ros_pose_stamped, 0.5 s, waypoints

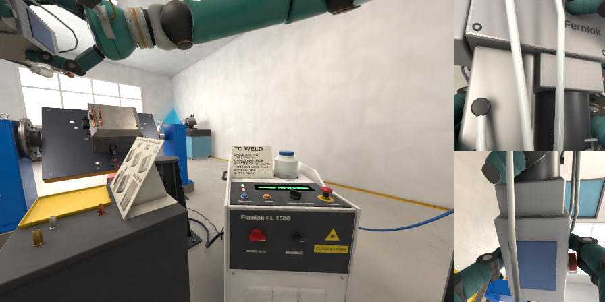R 534 170 1096, 7 97 -23, 3 22 97, 59, tips 0 -28 145, 12 42 150, -12 56 146. L 449 196 1079, 52 -23 -82, 9 -94 32, 71, tips 0 51 144, 12 -39 146, -12 -36 145. Base. Head -20 8. Camera 181 -31 951, 93 -34 -14, -34 -94 0
right_pose: {position: {x: 0.5341, y: 0.1701, z: 1.0961}, orientation: {x: 0.032, y: 0.782, z: 0.622, w: 0.018}}
right_gripper: {position: 0.0594}
right_thumb: {thumb_x: 0.0000, thumb_y: -0.0278, thumb_z: 0.1454}
right_index: {index_x: 0.0115, index_y: 0.0418, index_z: 0.1504}
right_middle: {middle_x: -0.0115, middle_y: 0.0557, middle_z: 0.1459}
left_pose: {position: {x: 0.4487, y: 0.1964, z: 1.0785}, orientation: {x: 0.951, y: 0.087, z: 0.260, w: 0.143}}
left_gripper: {position: 0.0710}
left_thumb: {thumb_x: 0.0000, thumb_y: 0.0506, thumb_z: 0.1443}
left_index: {index_x: 0.0115, index_y: -0.0392, index_z: 0.1460}
left_middle: {middle_x: -0.0115, middle_y: -0.0358, middle_z: 0.1450}
base: {forward: 0.0000, left: 0.0000, turn_left: 0.000}
head: {pan: -0.350, tilt: 0.140}

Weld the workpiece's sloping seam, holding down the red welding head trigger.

right_pose: {position: {x: 0.5300, y: 0.1694, z: 1.0977}, orientation: {x: 0.027, y: 0.784, z: 0.619, w: 0.023}}
right_gripper: {position: 0.0446}
right_thumb: {thumb_x: 0.0000, thumb_y: -0.0181, thumb_z: 0.1431}
right_index: {index_x: 0.0115, index_y: 0.0247, index_z: 0.1493}
right_middle: {middle_x: -0.0115, middle_y: 0.0561, middle_z: 0.1459}
left_pose: {position: {x: 0.4451, y: 0.1967, z: 1.0860}, orientation: {x: 0.951, y: 0.088, z: 0.265, w: 0.130}}
left_gripper: {position: 0.0561}
left_thumb: {thumb_x: 0.0000, thumb_y: 0.0225, thumb_z: 0.1417}
left_index: {index_x: 0.0115, index_y: -0.0159, index_z: 0.1423}
left_middle: {middle_x: -0.0115, middle_y: -0.0149, middle_z: 0.1420}
base: {forward: 0.0001, left: 0.0001, turn_left: 0.000}
